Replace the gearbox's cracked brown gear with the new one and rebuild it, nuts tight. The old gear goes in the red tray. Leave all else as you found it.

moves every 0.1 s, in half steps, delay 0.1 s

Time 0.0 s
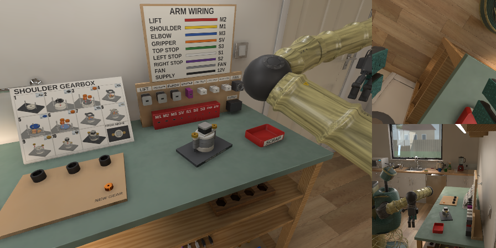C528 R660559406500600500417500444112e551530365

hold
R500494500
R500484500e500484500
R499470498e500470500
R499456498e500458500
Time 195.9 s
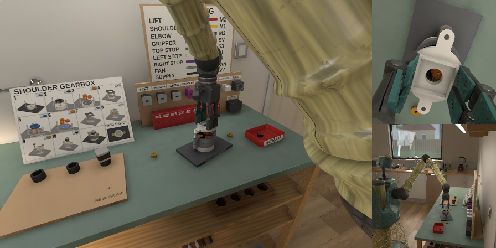C528 R517578401500600500437500578048e484452309

R495508496
R495508496
R495508496
R498510497
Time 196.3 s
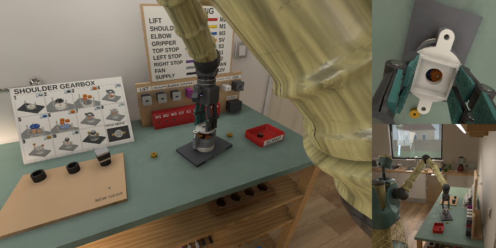C528 R516580401500600500437500578048e483453309

R501510497
R502510499
R500510500
R501510497
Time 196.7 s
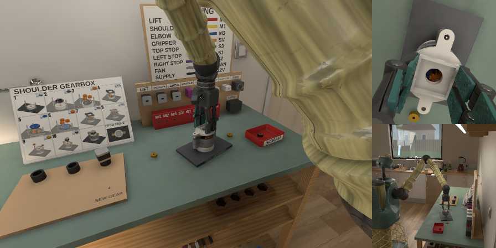C528 R516582401500600500437500578048e483453311

R501510497
R499510498
R499510498
R501510497
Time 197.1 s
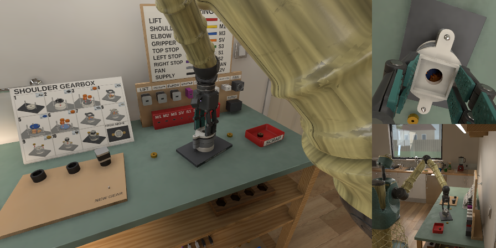C528 R516584401500600500437500578048e483454312

R501508497
hold
hold
hold
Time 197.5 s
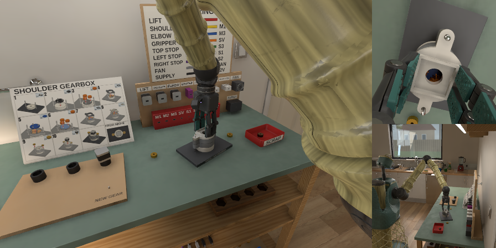C528 R516586401499600500437500578048e483454313

R500498500500500500500
hold
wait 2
R501500497500500500514
hold
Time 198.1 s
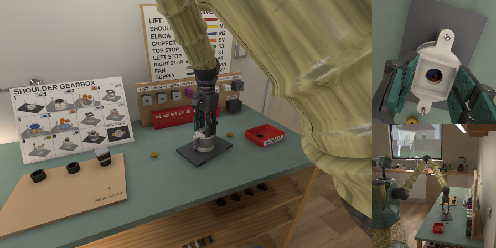C528 R516586401499600500437500578048e483454313

hold
R500498500
hold
hold
R502482499
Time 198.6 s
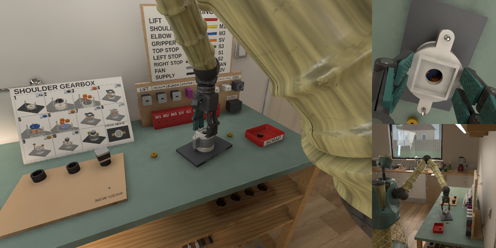C528 R516586401499600500437500578062e483454313

R503464501500500500470
R519454512500504500500
R541456529500510500500
R561476547500514500500
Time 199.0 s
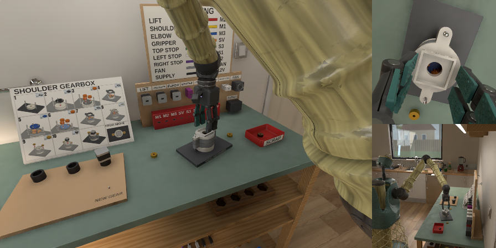C528 R519578403499600500439500579032e485452312

R577494558499518498500
R585502563499520498500
R583504564500520500500
R577512558502518499500
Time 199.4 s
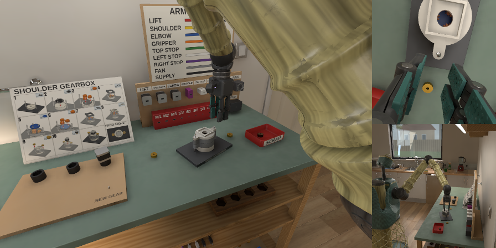C528 R535576416499600499450500587032e490455329

R568526550502516499500
R541550529502510499500
R515566510
R501554497
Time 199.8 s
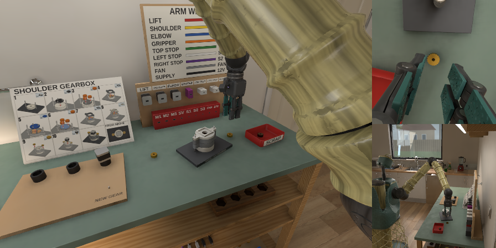C528 R547584425499600499459500591032e494459343

R500534496
R499518498
R501510497
R499504498
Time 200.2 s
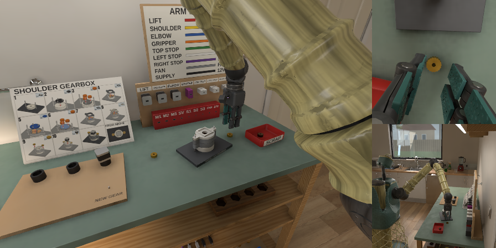C528 R547591425500600500459500591032e495461346

hold
hold
R502498499
R502502499
R502522499
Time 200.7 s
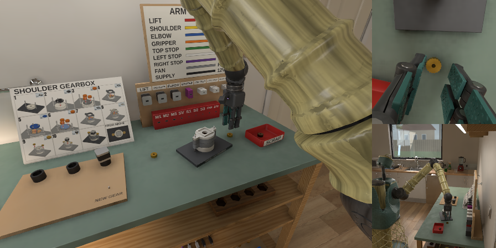C528 R547592424500600500459500591032e495461346

R503544498
R502552496
R501548497
R499532498
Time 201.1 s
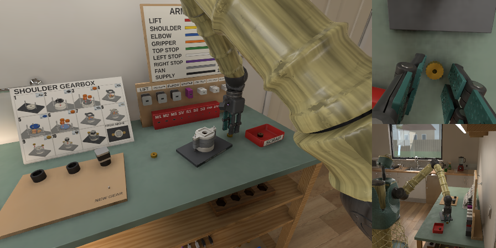C528 R548601424500600500459500591032e496464352

R499516498
R501504497
hold
hold
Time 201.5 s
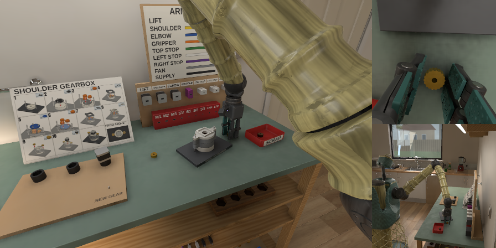C528 R547605424500600500459500591032e497465353

R500500500500500500482
hold
hold
hold
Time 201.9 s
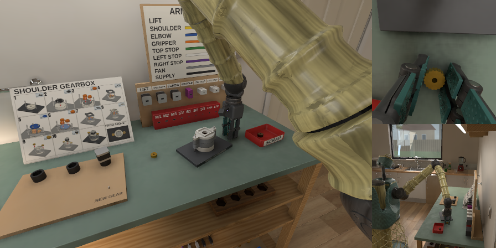C528 R547605424500600500459500591021e497465354

hold
hold
R502480499
R502460499
R501438497
